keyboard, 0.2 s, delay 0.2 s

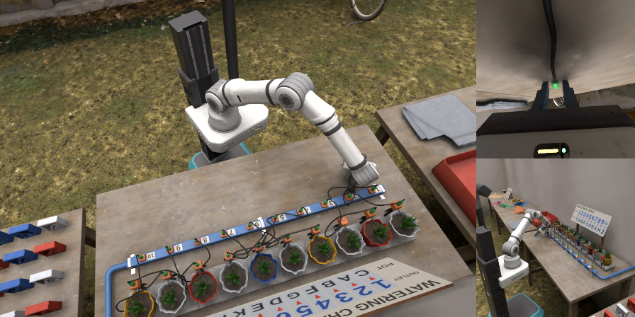R 451 953 562, 24 70 67, -94 0 34, 24. Base. Camera 969, -4 85 52, 100 5 0

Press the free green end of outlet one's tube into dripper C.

> x24
